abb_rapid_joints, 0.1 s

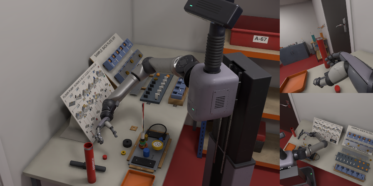R joints 47 67 98 84 -6 -45 -48, 455 -159 131, -26 87 -41, 95 31 6, 60, tips 13 4 105, 18 77 105, 3 75 105, -10 77 102. Torso joints 827. Base. Camera 661 1024 1126, -25 -81 -53, -96 29 0
MoveAbsJ [47.1,66.7,98.4,84.1,-6.4,-45.1,-47.5], vmax, fine, tool0;
g_MoveTo 59.9;
Set_thumb [12.5,3.7,104.9];
Set_index [17.7,77.4,105.4];
Set_middle [3.4,75.0,105.4];
Set_ring [-10.3,76.5,102.3];
Set_torso [826.9];
Set_base [0.0,0.0,0.0];

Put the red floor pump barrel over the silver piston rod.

MoveAbsJ [46.6,54.8,101.0,70.2,2.3,-47.7,-45.1], vmax, fine, tool0;
g_MoveTo 56.7;
Set_thumb [12.5,6.6,104.9];
Set_index [17.7,73.4,105.4];
Set_middle [3.3,73.8,105.4];
Set_ring [-10.3,76.3,102.3];
Set_base [0.0,0.3,0.0];
